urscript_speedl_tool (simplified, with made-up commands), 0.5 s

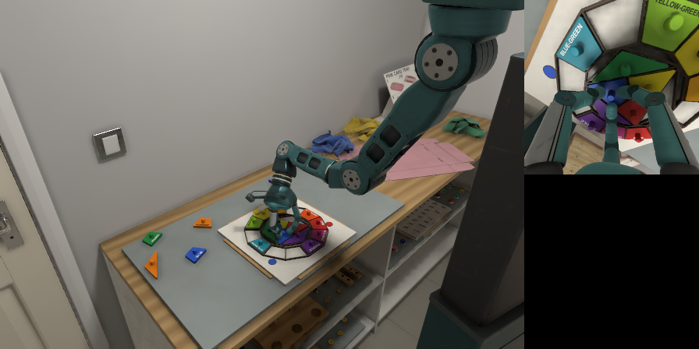R 39 730 894, 6 99 -11, 55 6 83, 22, tips 0 -19 152, 17 10 153, -17 10 152. Base. Camera 785, -2 51 86, 100 4 0

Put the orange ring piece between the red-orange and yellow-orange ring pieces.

speedl(in_tool([0.067, -0.027, -0.134, -0.04, 0.10, 0.06]), a=5)
rq_move(215)
set_thumb([0.000, -0.002, 0.000])
set_index([0.000, 0.000, 0.000])
set_middle([0.000, 0.000, 0.000])
set_base([0.000, 0.000, 0.000])
